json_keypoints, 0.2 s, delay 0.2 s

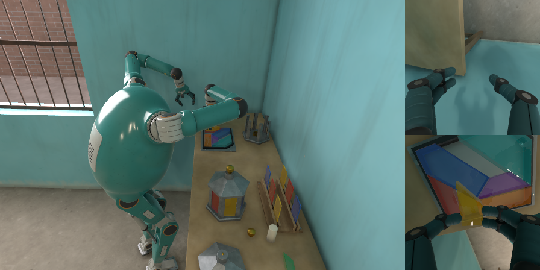R 434 69 886, 0 0 -100, -68 -73 0, 32, tips 0 -26 130, 12 22 131, -12 23 130. L 419 346 932, 34 9 -94, -83 51 -25, 60, tips 0 39 145, 12 -38 147, -12 -38 147. Base. Camera -239 -1026 1627, 42 74 -53, 87 -49 2
{"right": {"points": [433.2, 68.4, 1005.8, 451.2, 87.8, 885.9, 415.9, 49.8, 885.7], "thumb": [0.0, -26.4, 129.6], "index": [11.5, 22.5, 130.6], "middle": [-11.5, 22.7, 130.3]}, "left": {"points": [379.0, 334.7, 1044.8, 386.2, 366.0, 922.4, 452.5, 325.2, 942.3], "thumb": [0.0, 39.1, 145.2], "index": [11.5, -38.3, 146.6], "middle": [-11.5, -38.2, 146.6]}, "base": [0.0, 0.0, 0.000]}

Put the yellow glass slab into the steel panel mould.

{"right": {"points": [436.7, 82.1, 996.1, 447.0, 98.9, 876.3, 427.5, 67.4, 876.0], "thumb": [0.0, -18.4, 125.6], "index": [11.5, 15.5, 127.6], "middle": [-11.5, 15.7, 127.4]}, "left": {"points": [379.2, 334.5, 1044.6, 386.5, 365.7, 922.2, 452.6, 325.0, 942.1], "thumb": [0.0, 39.3, 145.3], "index": [11.5, -38.7, 146.4], "middle": [-11.5, -38.6, 146.4]}, "base": [0.0, -0.1, 0.000]}
